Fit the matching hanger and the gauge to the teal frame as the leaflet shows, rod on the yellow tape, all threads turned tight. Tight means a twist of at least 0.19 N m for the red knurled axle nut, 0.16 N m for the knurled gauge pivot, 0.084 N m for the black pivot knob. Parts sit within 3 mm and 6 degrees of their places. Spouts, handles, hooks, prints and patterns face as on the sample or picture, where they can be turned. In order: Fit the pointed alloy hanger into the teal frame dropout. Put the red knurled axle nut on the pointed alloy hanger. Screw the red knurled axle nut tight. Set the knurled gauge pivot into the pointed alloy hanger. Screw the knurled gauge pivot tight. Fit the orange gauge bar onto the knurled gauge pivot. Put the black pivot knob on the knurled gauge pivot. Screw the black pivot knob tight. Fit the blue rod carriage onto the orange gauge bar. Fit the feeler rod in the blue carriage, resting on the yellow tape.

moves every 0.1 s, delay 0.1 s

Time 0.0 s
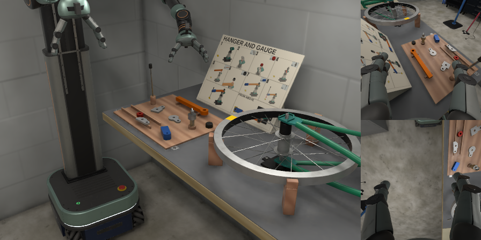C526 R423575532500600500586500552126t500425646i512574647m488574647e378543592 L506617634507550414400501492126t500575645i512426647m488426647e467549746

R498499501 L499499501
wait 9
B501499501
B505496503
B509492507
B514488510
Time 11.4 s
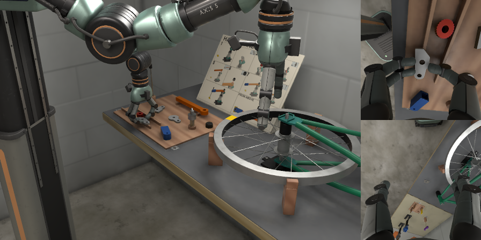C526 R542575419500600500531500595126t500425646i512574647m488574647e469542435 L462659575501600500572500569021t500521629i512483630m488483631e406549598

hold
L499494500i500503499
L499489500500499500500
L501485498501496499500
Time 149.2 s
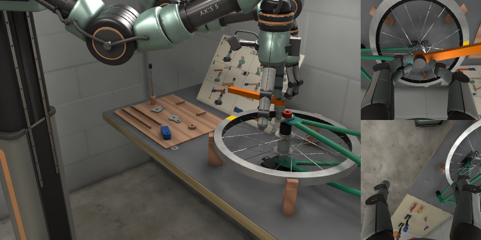C526 R542575419500600500531500595126t500425646i512574647m488574647e469543435 L568600497500600500438500579032t500525645i512476647m488476647e494550526

L498499500500442500500
L498499500500443500500
L498499499500443500500
L499498499500444499500
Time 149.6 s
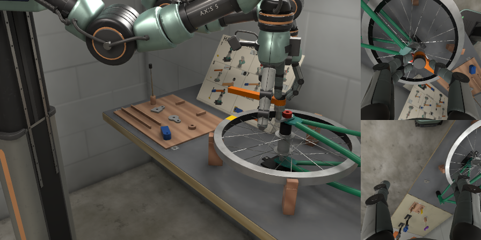C526 R542575419500600500531500595126t500425646i512574647m488574647e469543435 L568600497500600500400500506032t500525645i512476647m488476647e494550526

L499498499500443499500
L499499500500443500500
L499499500500444500500
L500499500500444500500
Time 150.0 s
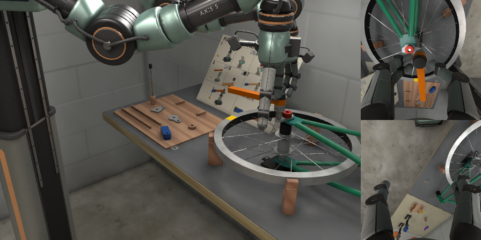C526 R542575419500600500531500595126t500425646i512574647m488574647e469543435 L568600496500600500429500430032t500525645i512476647m488476647e494550525

L499499500500443500500
L499499500500443500500
L499499500500443499500
L500498501500444499500t500498500i500503500m500503500
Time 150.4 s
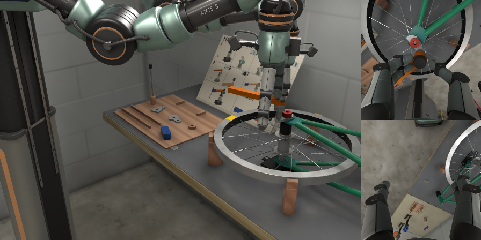C526 R542575419500600500531500595126t500425646i512574647m488574647e469543435 L568600496500600500505500400032t500525645i512476647m488476647e494550525

L499498501500443500500t500495500i500506500m500505500
L499499501500444500500m500505500
L499499501500460500500t500496500i500506500m500505500
L499499500500482500500t500496500i500506500m500505500
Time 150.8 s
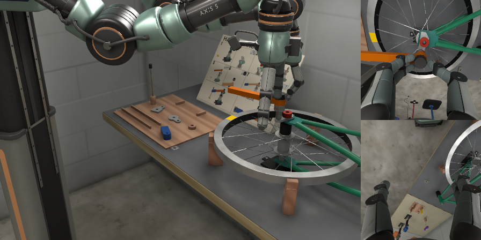C526 R542575419500600500531500595126t500425646i512574647m488574647e469543435 L569600496500600500576500435024t500521645i512480647m488481647e494550525

Lt500501500i500506500m500505500
L499499500500502500500t500499499i500502499m500501499
L498499500500518500500t500495498i500505498m500504498
L498499499500540500500t500489497i500507497m500506498
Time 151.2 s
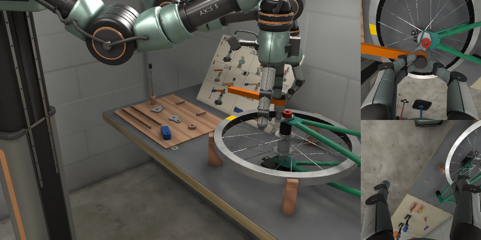C526 R542575419500600500531500595126t500425646i512574647m488574647e469543435 L569600497500600500578500438022t500521645i512483647m488483647e495549525

L498499499500553500500t500488496i500509496m500507497
L498499500500557500500m500507498
L497499500499556500500i500510496m500508497
L497498500499557500500i500510497
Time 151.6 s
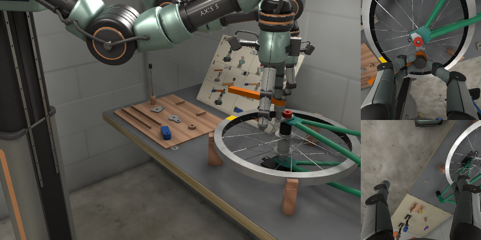C526 R542575419500600500531500595126t500425646i512574647m488574647e469543435 L569600496500600500513500401019t500519645i512483647m488483646e494550525

L497498500500557500500
L497499500500557500500
L497499501500556500500
L497498501500558500500
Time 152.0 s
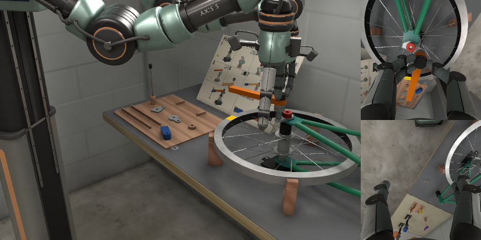C526 R542575419500600500531500595126t500425646i512574647m488574647e469543435 L568600496500600500436500423019t500519645i512482647m488483646e494550525

L498499501500558500500
L498499501500557500500
L498498501500556500500
L498499501500557500500
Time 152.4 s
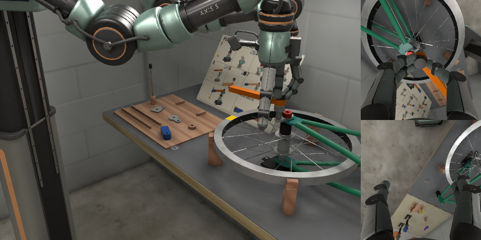C526 R542575419500600500531500595126t500425646i512574647m488574647e469543435 L568600497500600500400500498019t500519645i512482647m488483646e494550526

L498499501500557500500
L498499501500557500500
L498499501500556500500
L498498501500558500500
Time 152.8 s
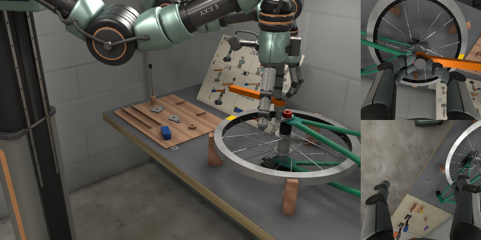C526 R542575419500600500531500595126t500425646i512574647m488574647e469543435 L568601497500600500432500573019t500519645i512483647m488483646e494550526

L499498501500556500500
L499499501500556500500
L499499501500558500500
L499498500500557500500
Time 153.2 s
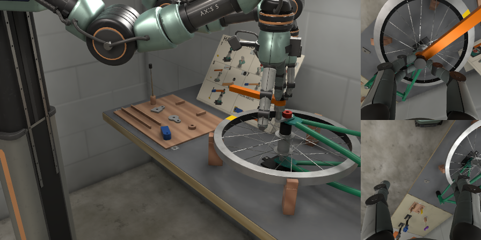C526 R542575419500600500531500595126t500425646i512574647m488574647e469543435 L569601497500600500509500600019t500519645i512483647m488483646e494550526

L499499500500556500500
L499499500500557500500
L499498500500557499500
L499498500500557499500
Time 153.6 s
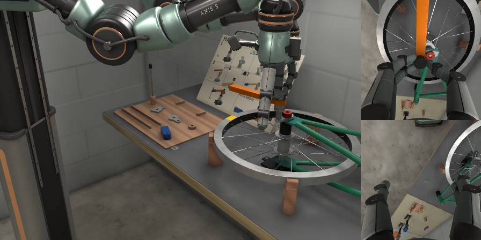C526 R542575419500600500531500595126t500425646i512574647m488574647e469543435 L569601497499600500580501559019t500519645i512483647m488483646e495550526

L499499500500557500500
L499499500500546500500
L498498500500524500500
hold
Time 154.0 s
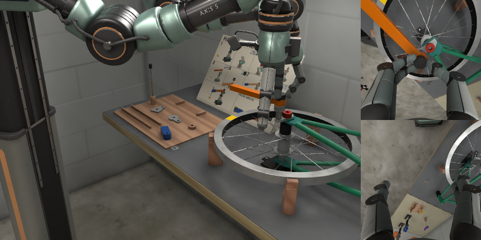C526 R542575419500600500531500595126t500425646i512574647m488574647e469543435 L569601497500600500600500492019t500519645i512483647m488483646e495549526

hold
Lt500492497i500508497m500506498
L499499500500499499500t500497499i500503499m500502499
Lt500501500i500499500m500499500
L498498501500495500500t500502500i500498500m500498500
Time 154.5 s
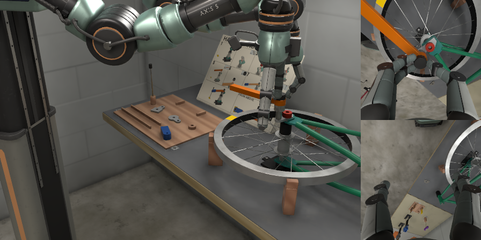C526 R542575419500600500531500595126t500425646i512574647m488574647e469543435 L569601497500600500599500490020t500519645i512483647m488483646e495550526

L499499501500476500500t500503500i500497500m500497500
L499499501500456500500t500504500i500496500m500496500
L498499501500446500500t500503500
L498499501500444500500t500501500i500496500m500497500
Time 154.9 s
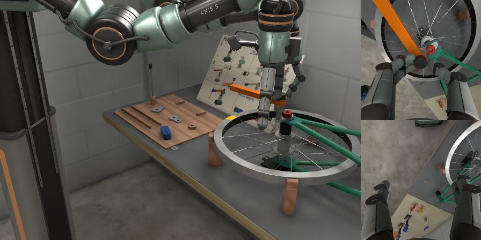C526 R542575419500600500531500595126t500425646i512574647m488574647e469543435 L569601497500600500597500524026t500523645i512480647m488480646e495550526

L498499501500443500500
L498498501500444500500t500501500m500498500
L498498501500444500500
L498499501500444500500
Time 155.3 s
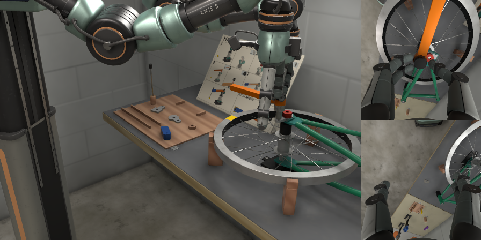C526 R542575419500600500531500595126t500425646i512574647m488574647e469543435 L569600497500600500548500588031t500524645i512476647m488477646e494550526

L497499501500444500500
L497499501500444500500
L498499500500444500500
L498499499500445500500
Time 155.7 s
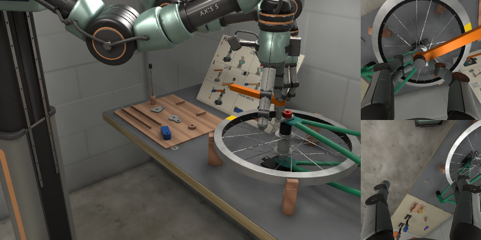C526 R542575419500600500531500595126t500425646i512574647m488574647e469543435 L568601497500600500467500594032t500525645i512476647m488476646e494550526

L498498499500443499500
L498499500500444499500
L498499500500444500500
L498499500500445500500
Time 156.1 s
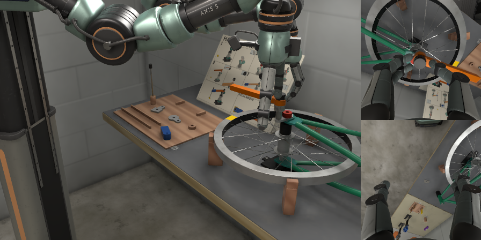C526 R542575419500600500531500595126t500425646i512574647m488574647e469543435 L568601497500600500408500539032t500525645i512476647m488476646e494551526

L499498499500445500500
L499499499500444500500
L499499499500443500500
L499499500500444500500t500497500i500505499m500504500
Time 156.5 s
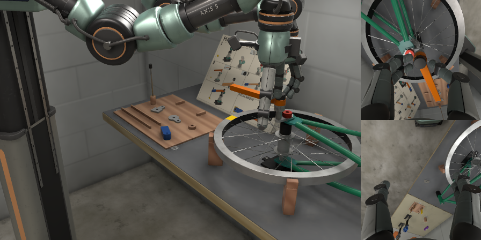C526 R542575419500600500531500595126t500425646i512574647m488574647e469543435 L568601496500600500409500459032t500525645i512476647m488476646e494550525

L499498500500444499500t500496500i500506499m500505500
L499498500500447499500t500496500
L499499500500468500500t500496500i500505500m500505500
L499499500500489500500t500496500i500499500m500505500
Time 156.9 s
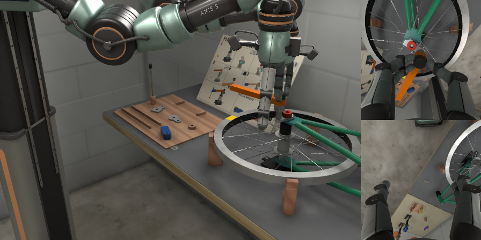C526 R542575419500600500531500595126t500425646i512574647m488574647e469543435 L568600496500600500467500406025t500522645i512480646m488480647e494550525

Lt500496500m500499500
L498499500500505500500t500496499i500503499m500504499
L498499501500524500500t500489495i500511496m500510496
L498499501500545500500t500488495i500513496m500512496
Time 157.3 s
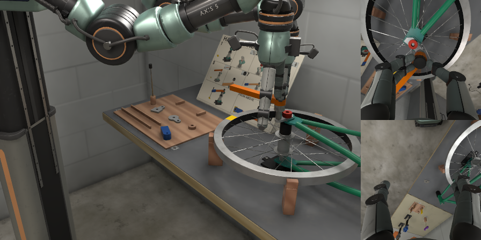C526 R542575419500600500531500595126t500425646i512574647m488574647e469543435 L568600496500600500474500403022t500519645i512480646m488480647e494550525

L498499501500556500500t500490496i500510497
L498498501500556500500t500487495i500511497m500512496
L498499501500558500500
L498499501500558500500i500512496
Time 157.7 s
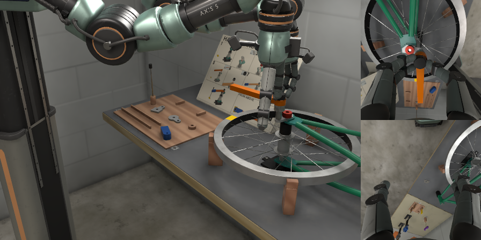C526 R542575419500600500531500595126t500425646i512574647m488574647e469543435 L568601497500600500416500445019t500518645i512482646m488483646e494550525

L498499501500556500500t500486494
L498499501500557500500
L498499501500558500500
L498499501500558500500
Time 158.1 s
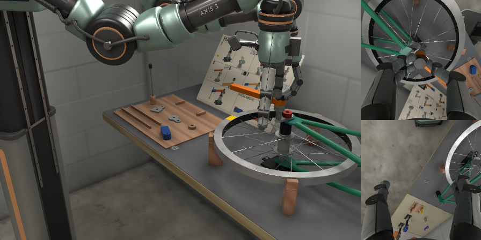C526 R542575419500600500531500595126t500425646i512574647m488574647e469543435 L568601497500600500404500526018t500518644i512483646m488483646e494550526

L498499501500550500500
L498499501500537500500
L498499500500527500500t500485493i500513495m500513495
L498498500500524500500t500482492i500515494m500515494
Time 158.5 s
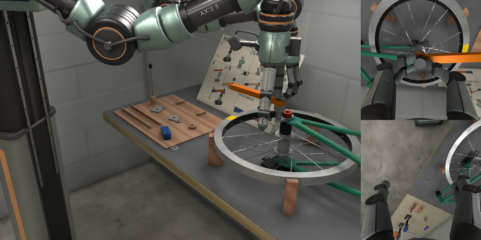C526 R542575419500600500531500595126t500425646i512574647m488574647e469543435 L568601497500600500444500583018t500518644i512483646m488483646e494551526

L498498500500524500500t500480491i500517493m500517493
L498499500500523500500
L498499500500518500500
L498498500500509500500
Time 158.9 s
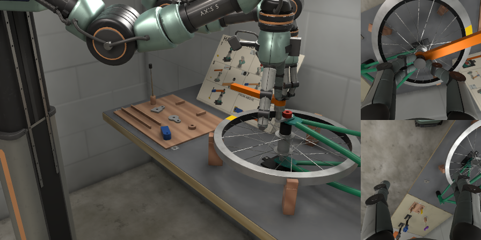C526 R542575419500600500531500595126t500425646i512574647m488574647e469543435 L569601497500600500479500598017t500518644i512483646m488483646e494550526

hold
hold
L498499500500508500500
L498499500500515500500
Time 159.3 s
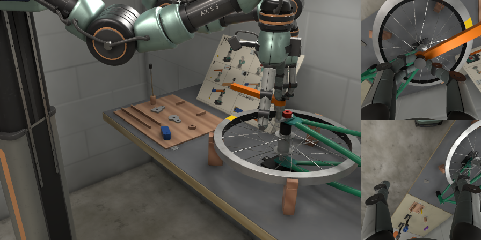C526 R542575419500600500531500595126t500425646i512574647m488574647e469543435 L569601497500600500484500599017t500518644i512483646m488484646e494550526

L498498500500512500500m500515494
L497499500
L497499500
hold
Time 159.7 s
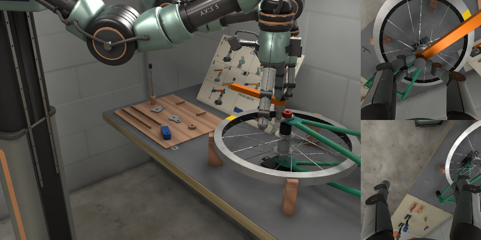C526 R542575419500600500531500595126t500425646i512574647m488574647e469543435 L569601497500600500498500600020t500519644i512481646m488484646e494550526

Lt500485494i500514495m500510496
Lt500495498i500505499m500504499
Lt500501500i500499500m500499500
Lt500502500i500498500m500498500
Lt500503500i500497500m500497500
Lt500504500i500496500m500496500
Lt500507501i500495500m500492500
Lm500491500
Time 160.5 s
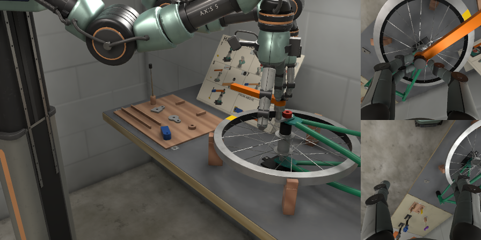C526 R542575419500600500531500595126t500425646i512574647m488574647e469543435 L568601497500600500498500600027t500522645i512477646m488480646e494550526

Li500497500m500493500
Lm500498500
hold
hold
L499493501t500502500i500498500m500499500
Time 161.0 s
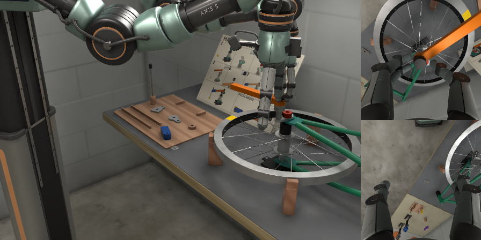C526 R542575419500600500531500595126t500425646i512574647m488574647e469543435 L568601497500600500498500600036t500527645i512474646m488473646e494550526

L498486501
L498481501
L497479501499502499500
L491483504496508496500
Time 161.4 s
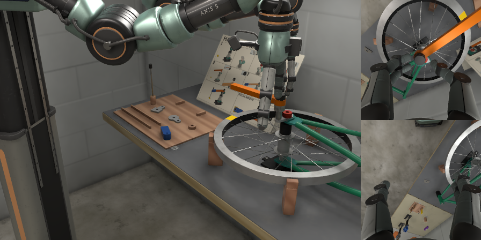C526 R542575419500600500531500595126t500425646i512574647m488574647e469543435 L568595497500600500499500600040t500529645i512472647m488472646e494550526

L482490508494514492500
L475496513492519487500
L472498515492523484500
L468500517493526481500
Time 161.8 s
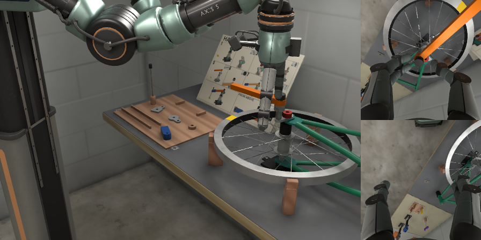C526 R542575419500600500531500595126t500425646i512574647m488574647e469543435 L561591500514598489522508597040t500529645i512472647m488472646e484560530

L465501519494528477500
L462504520496528475500
L460507521499527473500
L457511522503526472500
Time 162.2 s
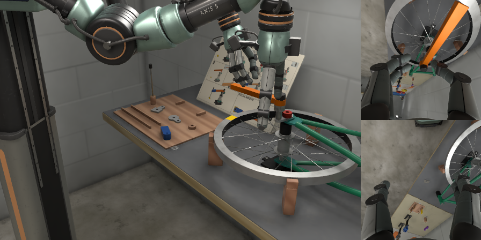C526 R542575419500600500531500595126t500425646i512574647m488574647e469543435 L546593508539588472561498579040t500529645i512472647m488472646e458573544

L456515523506523473500
L453522526510519477500
L452527529514515483500
L454532529516511491500
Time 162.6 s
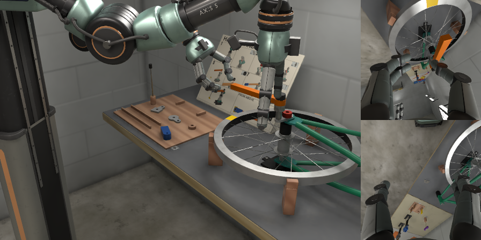C526 R542575419500600500531500595126t500425646i512574647m488574647e469543435 L527600517558574467576465555040t500529645i512472647m488472646e423572563

L457536530518507500500
L461537530519503508500
L463539531520501515500
L464539531520501520500
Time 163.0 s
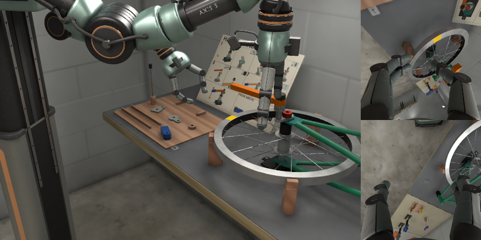C526 R542575419500600500531500595126t500425646i512574647m488574647e469542435 L509616530553583482582456536040t500529645i512472647m488472646e404564567

L465539531519500524500
L468537530518500524500
L471538529516501524500
L474537525513502522500
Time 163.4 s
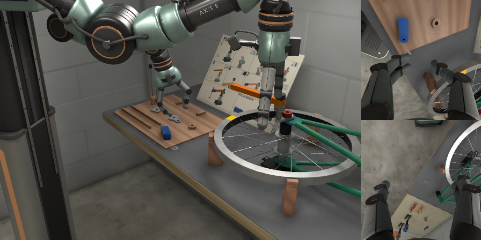C526 R542575419500600500531500595126t500425646i512574647m488574647e469542435 L492635544516598508595483526040t500529645i512472647m488472646e408566566

L480533519509501518500
L487527512506501512500
L493520506503501506500
L496512502
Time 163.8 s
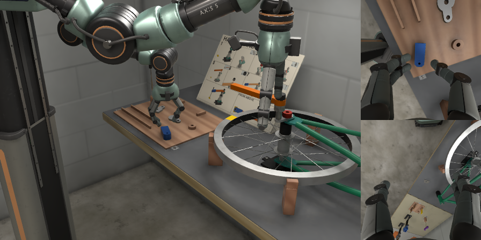C526 R542575419500600500531500595126t500425646i512574647m488574647e469542435 L485647550497599516597499523040t500529645i512472647m488472646e413569566

L498504500500500500500
hold
hold
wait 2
L500499500
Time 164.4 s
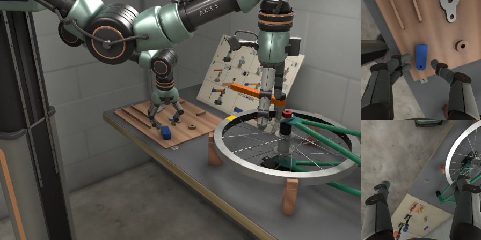C526 R542575419500600500531500595126t500425646i512574647m488574647e469542435 L485649550496599517597500523040t500529645i512472647m488472646e414569566

L500499500
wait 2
L499503500501500500500
L499508501t500498500i500502500m500502500
L499514501t500495499i500503499m500503499
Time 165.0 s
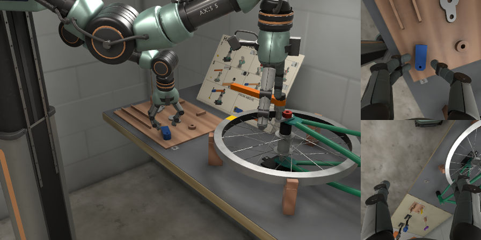C526 R542575419500600500531500595126t500425646i512574647m488574647e469542435 L485650550496598517597500523040t500529645i512472647m488472646e415569565

L499518501t500498500i500502500m500502500
L499516500t500495499i500504500m500504500
L499511500t500501501i500500501m500500501
hold
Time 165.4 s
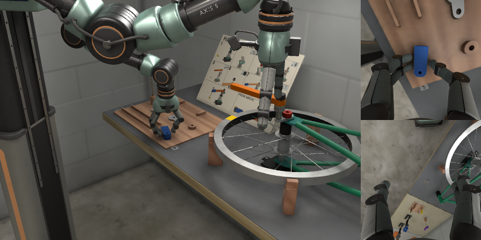C526 R542575419500600500531500595126t500425646i512574647m488574647e469542435 L485657551496598517597500523033t500525645i512475646m488475646e417570564

L499501500i500499500
Lt500501500
Lt500494500i500506500m500505500
Li500505500
L499499500i500505500m500505500
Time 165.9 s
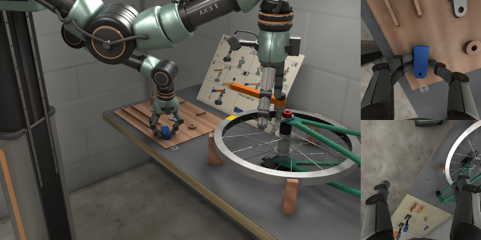C526 R542575419500600500531500595126t500425646i512574647m488574647e469542435 L485658551496598517597500523031t500524646i512477647m488476647e417570564

Lt500494500i500506500m500505500
Lt500499500m500505500
Lt500496498i500503499m500503499
Lt500489495i500507497m500507497
Lt500482493i500511496m500511496
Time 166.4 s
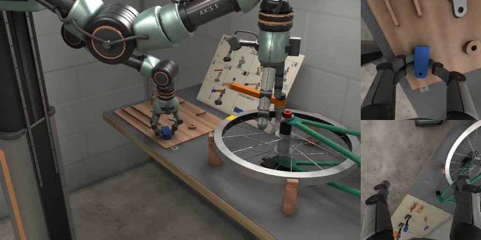C526 R542575419500600500531500595126t500425646i512574647m488574647e469542435 L485658551496598517597500523024t500521646i512481647m488480647e417570564

Lt500482492i500513495m500513495
Lt500483493
hold
hold
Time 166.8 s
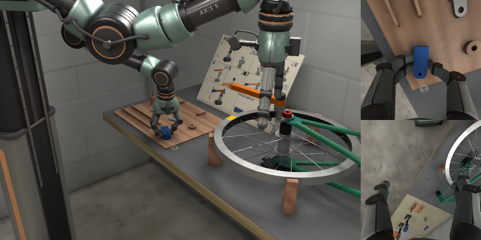C526 R542575419500600500531500595126t500425646i512574647m488574647e469542435 L485658551496598517597500523021t500519645i512481647m488480646e417570564

L499494500500499500500
L501488500499496498500
L506482499497487491500
L510478498495476485500
